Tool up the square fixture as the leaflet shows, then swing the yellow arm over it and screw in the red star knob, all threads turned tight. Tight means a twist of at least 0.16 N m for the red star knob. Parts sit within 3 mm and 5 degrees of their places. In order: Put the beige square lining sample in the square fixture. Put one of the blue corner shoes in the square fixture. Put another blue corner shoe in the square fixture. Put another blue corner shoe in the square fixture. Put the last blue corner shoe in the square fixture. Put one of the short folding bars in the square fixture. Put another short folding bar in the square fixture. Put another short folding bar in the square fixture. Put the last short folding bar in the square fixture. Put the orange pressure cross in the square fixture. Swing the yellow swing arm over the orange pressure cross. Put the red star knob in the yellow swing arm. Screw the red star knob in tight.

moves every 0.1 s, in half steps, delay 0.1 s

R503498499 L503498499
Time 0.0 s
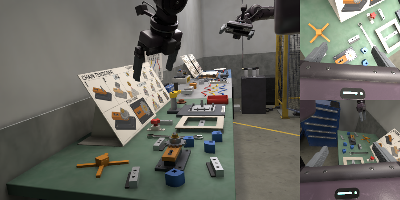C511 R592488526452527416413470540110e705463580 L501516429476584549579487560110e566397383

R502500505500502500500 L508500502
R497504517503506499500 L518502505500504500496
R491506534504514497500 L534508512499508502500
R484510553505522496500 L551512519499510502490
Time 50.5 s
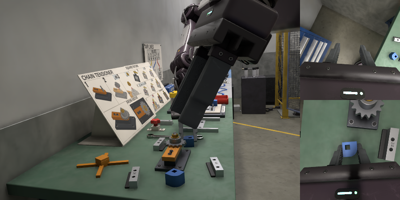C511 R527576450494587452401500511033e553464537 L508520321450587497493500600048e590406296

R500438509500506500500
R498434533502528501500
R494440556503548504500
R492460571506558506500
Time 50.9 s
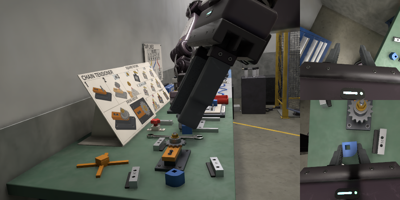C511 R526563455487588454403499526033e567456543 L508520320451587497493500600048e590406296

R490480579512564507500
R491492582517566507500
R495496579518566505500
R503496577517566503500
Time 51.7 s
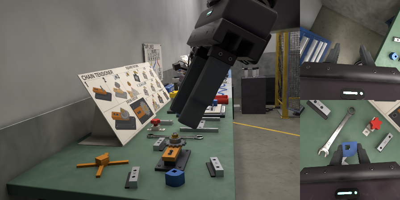C511 R526558490459591505469481593033e585449546 L509520321450587497493500600048e590406296

R525494566500562500500
R529494564496560503500
R531496563493560505500
R534496562492560507500e550488493
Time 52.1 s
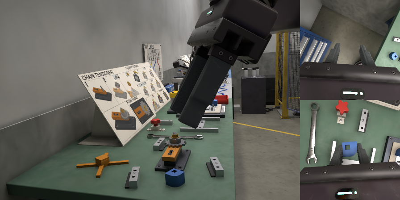C511 R532557505464591522516483597033e592446545 L509520321450587497493500600048e590406296

R535496561490558510500e555484492
R534494558489558512500e551482490
R539494558490558513500e552486488
R537494557495558513500e550490484
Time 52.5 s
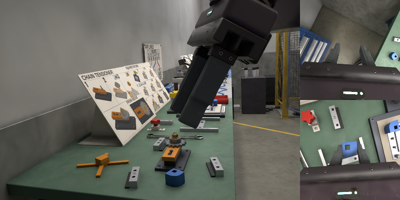C511 R539556518469590530558493581033e605442542 L509520321450587497493500600048e590406296

R541494557498560512500
R547494556499560511500
R551494553501560507500e536506485
R557494550503562504500e531520490
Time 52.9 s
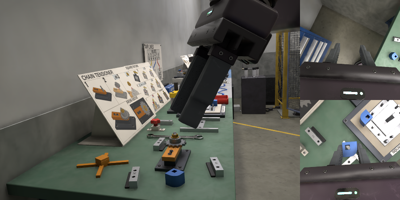C511 R550555532479588542591502541033e614442539 L509520321450587497493500600048e590406296

R562496548504562500500e522530489
R568498547504562497500
R568502542504562497500
R563516539502556497500
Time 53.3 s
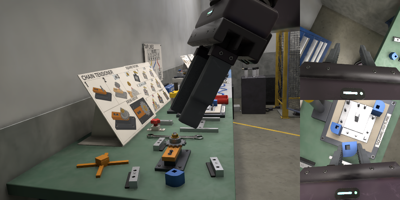C511 R562554541499587548600502500033e618448538 L509520321450587497493500600048e590406296

R552532531502544497500
R532542520501528498500e454502520
R516542509500514500500e445492525
R508532502e455492519
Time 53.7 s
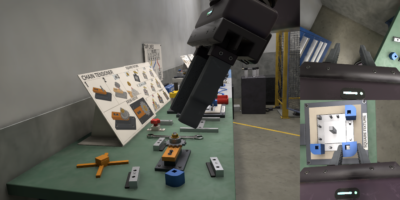C511 R571563548514587547596500471033e610449541 L509520321450587497493500600048e590406296

R504520497e470496509
Re486498504
R503500499500500500500
hold
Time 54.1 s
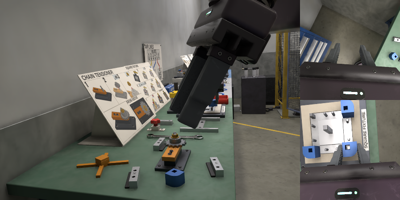C511 R571566547514587547595500470033e606448543 L509520321450587497493500600048e590406296

hold
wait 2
R501498498
hold
R501500498
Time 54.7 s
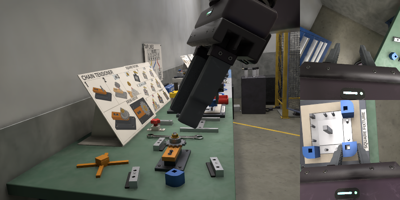C511 R571566547515587547595500470033e605448543 L509520321450587497493500600048e590406296

R501500498
hold
hold
R503502499
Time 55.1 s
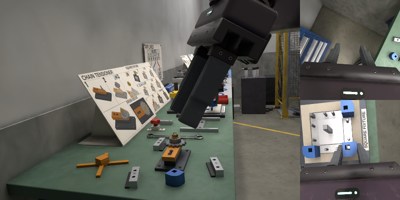C511 R571566547515587547595500470033e605448543 L509520321450587497493500600048e590406296

R503506499e482496504
R504512500499502502500e476492507
R503514499e476496505
R501516498e471500507
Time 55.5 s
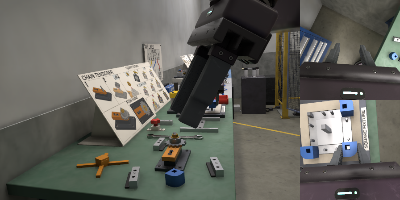C511 R572569547514587547595501469033e601448544 L509520321450587497493500600048e590406296

R503516499e468500508
R503514499e472500505
R501510498e477502504
R501504498
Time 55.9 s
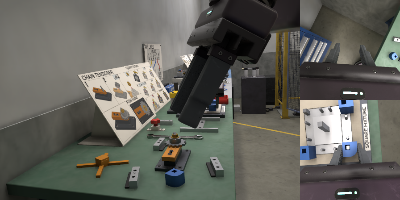C511 R571572547514587547595501469033e594448545 L509520321450587497493500600048e590406296

R503502499
hold
R503502499498500499500
hold
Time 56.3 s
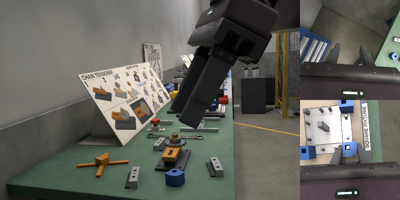C511 R571572547515587547595500469033e594448545 L509520321450587497493500600048e590406296

hold
R503502499500500500510
R503502499500500500508
hold
hold
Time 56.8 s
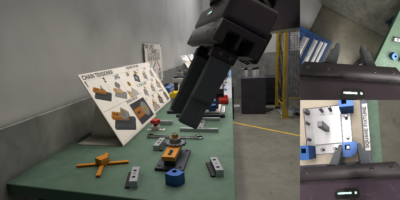C511 R571572547515587547595500469033e594448545 L509520321450587497493500600048e590406296

hold
hold
R503498499
R503488499
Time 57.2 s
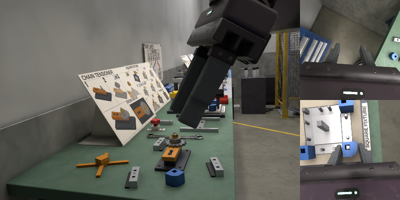C511 R571572547515587547595500469041e594448545 L509520321450587497493500600048e590406296

R501474498
R499454497500498500500e534478492
R493438492500494500500e541472488
R473436467499480502500
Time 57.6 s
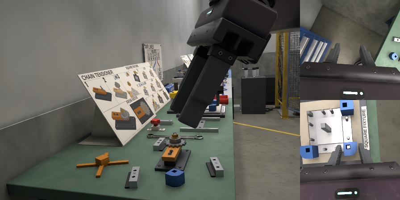C511 R571563546514587547596500471041e601444543 L509520321450587497493500600048e590406296

R450446442500466504500
R431466427497456510500
R422488418493448512500
R424498410490446513500e488500500
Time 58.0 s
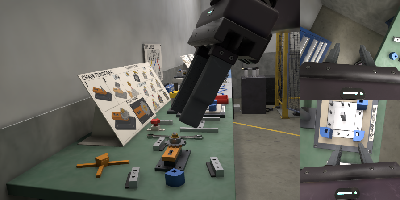C511 R556555531493589545600506503041e601442543 L509520320450587497493500600048e590406296

R426498406488446514500e489500503
R433498403486446513500e481500505
R437498399486446508500
R439498395490446506500
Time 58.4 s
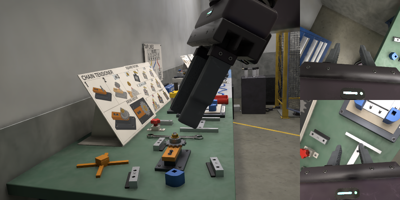C511 R541555510471591529590515542041e596443544 L509520321450587497493500600048e590406296

R442500395493446505503
R448500396495446502500
R453498396497448501500
R458496394498448503500
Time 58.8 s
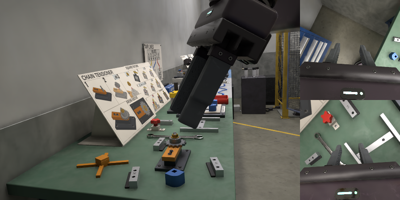C511 R530555490462591514569518570044e579451545 L508520321450587497493500600048e590406296

R461496394498448503500
R463498393499448502500e396538472
R463498393502448501500e388536463
R465498394503450504500e396532452
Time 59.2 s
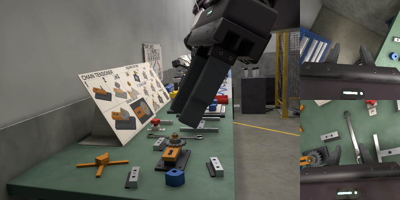C511 R521555466458591497535519592044e557460539 L509520321450587497493500600048e590406296

R471498392503450504500
R472498393504450505500
R475498392508452507500
R478496392510452510500e411522409
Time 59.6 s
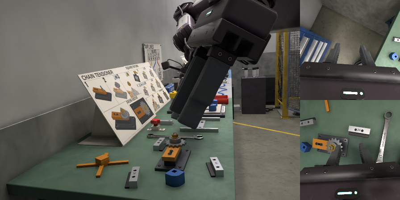C511 R513555438459590483493515599044e536467524 L509520321450587497493500600048e590406296

R480496391511454513500e417516402
R487496392511454513500
R492496390511454513500
R497498391508454511500
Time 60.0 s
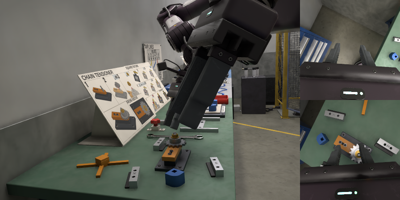C511 R510554417458588477461506592044e520470502 L508520320450587497493500600048e590406296

R499500394504456509503
R500514409502460505500
R501532428499468502500
R501542457498480499500
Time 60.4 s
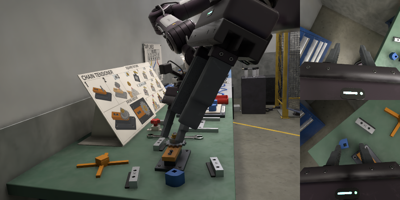C511 R509557394462586467434499575044e515472487 L509520320450587497493500600048e590406296

R503544483498490499503
R504534497
R503520502
R501508503
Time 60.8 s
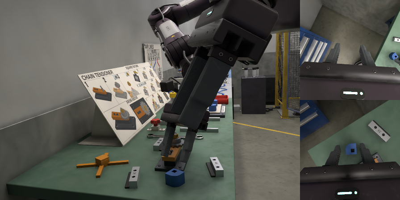C511 R509565390465586464428500570047e516475484 L509520320450587497493500600048e590406296

hold
R501500503
hold
hold
hold
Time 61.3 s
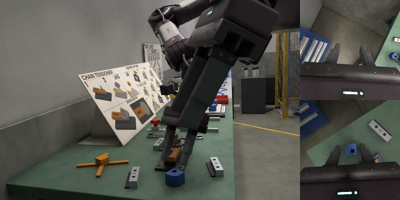C511 R509566390465586464429500570047e516475484 L509520320450587497493500600048e590406296

hold
hold
R503498504
R504498505
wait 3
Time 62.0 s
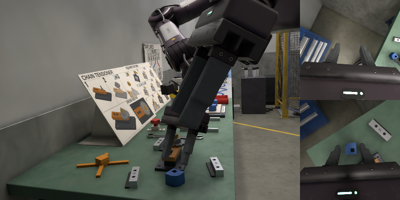C511 R509566390465586464429500570047e516475485 L509520320450587497493500600048e590406296

R500506500
R500516500
R502526501500498500500
R499534502
R499534502
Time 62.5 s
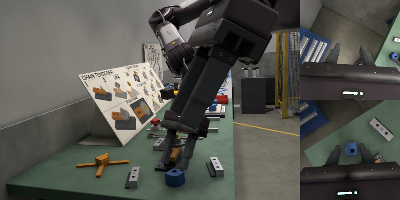C511 R509572390465587464428500569047e516477483 L509520320450587497493500600048e590406296

R501530503
R503522502
R503514502
hold
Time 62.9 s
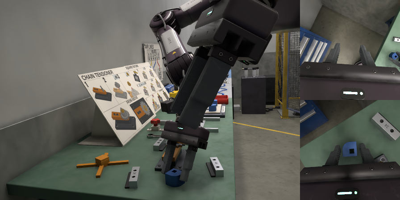C511 R509577390465587464428500569047e517479482 L509520320450587497493500600048e590406296

hold
R501498503500500500473
hold
hold
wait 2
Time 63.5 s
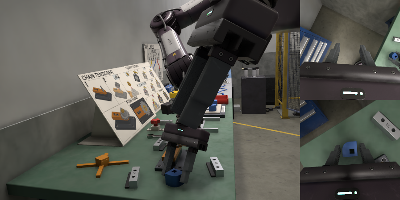C511 R509577390465587464428500569038e517479482 L509520320450587497493500600048e590406296

hold
hold
hold
R502488501e495490497
R502476501
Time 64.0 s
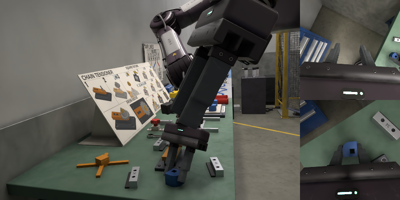C511 R509576390465586464428500569033e517478482 L509520320450587497493500600048e590406296

R502454505
R499436513500504500500
R488432542500514500500
R478442572500524500500
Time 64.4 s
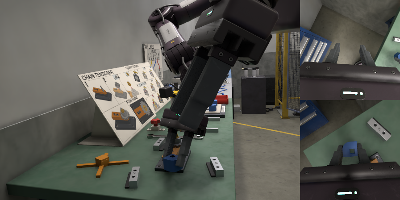C511 R508564394464587466431500573033e516473488 L509520320450587497493500600048e590406296

R469462593498532499500
R466482602499536497500
R468494608498536495500
R470496607497536494500e534478574
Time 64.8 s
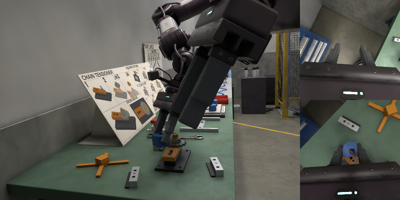C511 R499559419458587476456503590033e521469505 L508520320450587497493500600048e590406296

R475496607496538495500
R483496609496538495500
R493498612496538495500
R501496613496540495500
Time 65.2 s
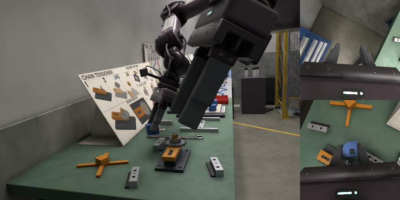C511 R496559440456588485480507598033e532464522 L509520320450587497493500600048e590406296

R510496613495542497500
R516496612497542498500e566478555
R521496610498542499500e565476548
R525496608498544499500
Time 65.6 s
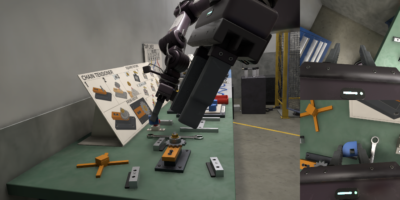C511 R499558465454589497513511599033e548460535 L509520321450587497493500600048e590406296

R532496607497542498500
R538496608498542499500
R542496606498542499500
R543496604498542499500
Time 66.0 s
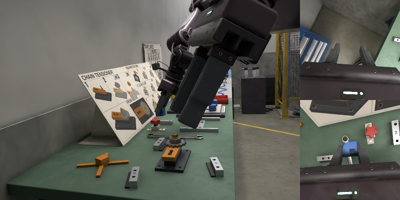C511 R508557492457589511548513587033e567455543 L509520321450587497493500600048e590406296

R544496602500542500500
R546496603500544500500
R547496604500542500500
R548496602500542500500
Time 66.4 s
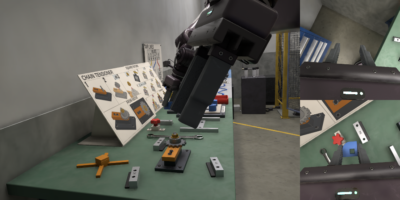C511 R516556512462590522571513569033e585449546 L509520321450587497493500600048e590406296

R547496601501542503500e566480496
R548496602501542503500e563484494
R548496600501542503500e553486491
R551496602502542501500
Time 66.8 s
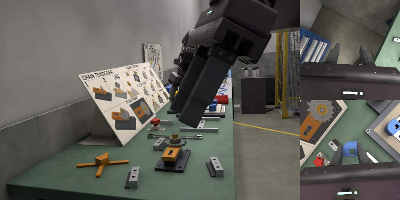C511 R528556538471589535591515539033e599445544 L509520321450587497493500600048e590406296

R551494602505544498500
R554494601507544495500
R552494600508544490500e504508500
R555494599507546488500
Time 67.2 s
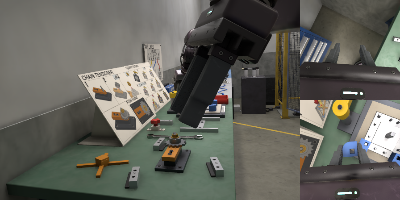C511 R538555558486588545599510511033e604444543 L509520321450587497493500600048e590406296

R558496598506546485500
R556500593505544487500
R546516578503536490500
R535532561501528494500
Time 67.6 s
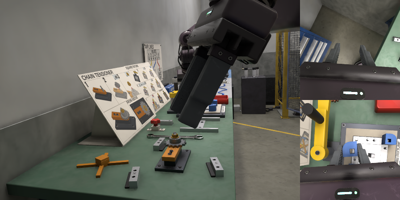C511 R550557580512587548597500476033e599445544 L509520321450587497493500600048e590406296

R522542535501516498500
R510542515502508501500
R505532503
R504518497
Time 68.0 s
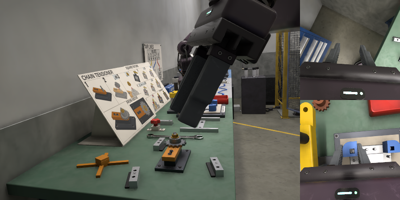C511 R552566584515586548595500470033e591448545 L508520321450587497493500600048e590406296

R502508497
R502500497
hold
hold
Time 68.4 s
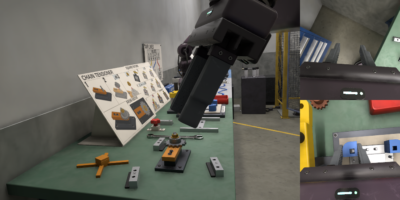C511 R552567583515587548595500470033e590448545 L509520321450587497493500600048e590406296

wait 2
R502498497
R501498494e503504499
Re505506498
hold
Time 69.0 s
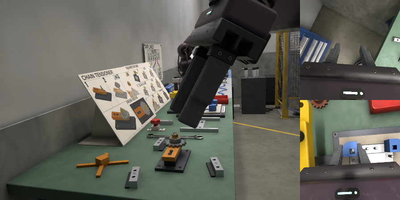C511 R552567583514587548595500470033e590448545 L509520321450587497493500600048e590406296

hold
R504500500
R506502501500502500500
R506508501
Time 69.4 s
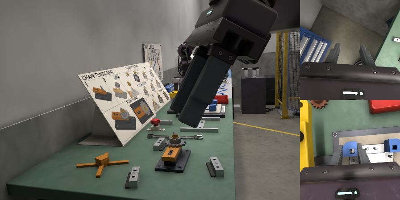C511 R553567583515587548595500469033e590449545 L509520321450587497493500600048e590406296

R504512500
R503514499
R503516499
R503514499
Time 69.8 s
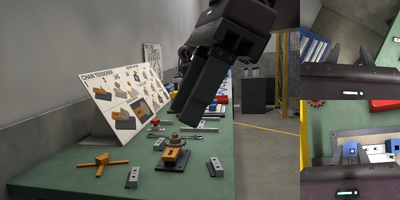C511 R553571583515587548595500469033e587449545 L509520321450587497493500600048e590406296

R503510499
hold
hold
R503500499500500500510
R501500498500500500508
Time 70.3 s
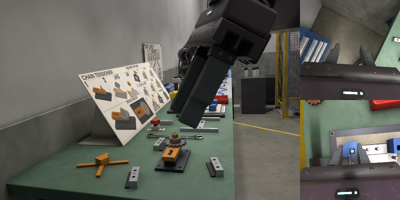C511 R553572583515587548595500469033e586450546 L509520321450587497493500600048e590406296

hold
hold
hold
hold
R503496499
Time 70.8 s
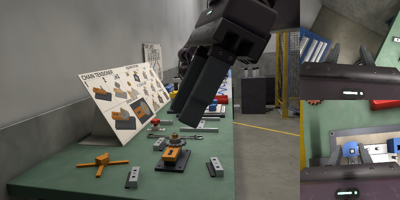C511 R553572583515587548595500469041e586450546 L509520321450587497493500600048e590406296

R503488499
R501476498
R499456497500498500500
R496440491500494500500
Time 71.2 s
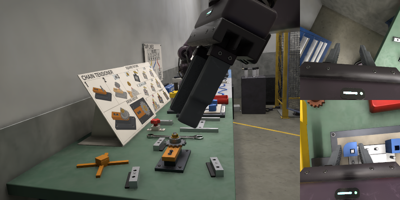C511 R552565583514587548596500471041e590448545 L508520321450587497493500600048e590406296

R480436466500478500500
R461444442501458503497
R448464425500444504500
R439484416499438506500
